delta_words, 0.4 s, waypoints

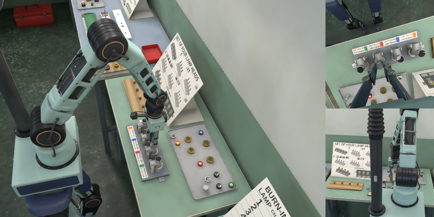R -3 1073 806, -1 100 0, -29 0 96, 22. Base. Camera 1182, 3 73 68, 100 -4 0

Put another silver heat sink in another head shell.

R down 5 tipaway 0 close 10 B500500500
